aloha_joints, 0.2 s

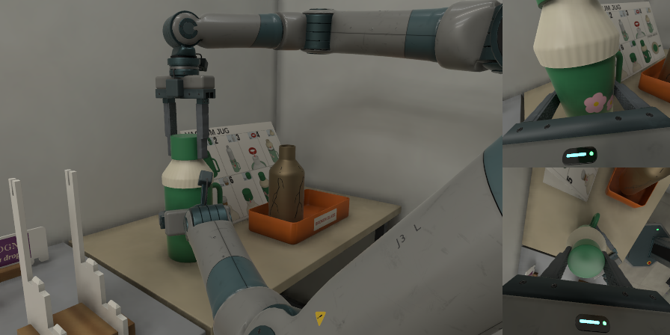R joints 100 35 -100 83 98 -87 146, 693 -243 246, -1 0 -100, -99 17 0, 71. L joints 37 -1 -55 76 -149 22 -2, 703 -259 91, 57 -79 -24, -81 -59 0, 109. Torso joints 733. Camera 295 502 387, 31 -93 -21, -95 -31 0
[0.638, -0.013, -0.956, 1.324, -2.605, 0.384, -0.030, 0.85, 1.740, 0.619, -1.752, 1.444, 1.717, -1.511, 2.549, 0.55, 0.733]

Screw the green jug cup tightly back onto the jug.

[0.613, -0.032, -0.922, 1.329, -2.661, 0.403, -0.020, 0.77, 1.741, 0.615, -1.755, 1.441, 1.713, -1.510, 2.592, 0.48, 0.732]
